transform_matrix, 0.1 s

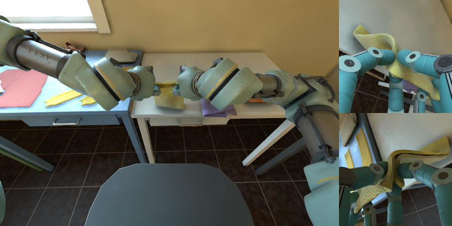R 494 -42 1002, 78 25 -57, -54 -17 -82, 6, tips 0 -13 145, 9 5 143, -9 4 144. L 493 60 1003, 79 -23 -57, 55 -16 82, 5, tips 0 11 144, 8 -5 144, -9 -4 144. Base. Head 0 49. Camera 104 0 1293, 66 0 -75, 0 -100 0
right matrix: 0.305 -0.542 0.783 0.494 -0.952 -0.172 0.252 -0.042 -0.002 -0.823 -0.568 1.002; gripper: 0.006; thumb: 0.000 -0.013 0.145; index: 0.009 0.005 0.143; middle: -0.009 0.004 0.144
left matrix: 0.284 0.548 0.787 0.493 0.959 -0.163 -0.232 0.060 0.000 0.820 -0.572 1.003; gripper: 0.005; thumb: 0.000 0.011 0.144; index: 0.008 -0.005 0.144; middle: -0.009 -0.004 0.144
base: 0.000 0.000 0.000
head: -0.001 0.850

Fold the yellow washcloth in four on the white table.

right matrix: 0.305 -0.543 0.782 0.485 -0.952 -0.172 0.252 -0.042 -0.002 -0.822 -0.570 1.020; gripper: 0.000; thumb: 0.000 -0.003 0.140; index: -0.001 -0.001 0.137; middle: 0.002 -0.001 0.137
left matrix: 0.283 0.548 0.787 0.483 0.959 -0.163 -0.232 0.060 0.001 0.820 -0.572 1.022; gripper: 0.000; thumb: 0.000 0.003 0.140; index: -0.003 0.002 0.137; middle: 0.003 0.002 0.137
head: -0.001 0.848
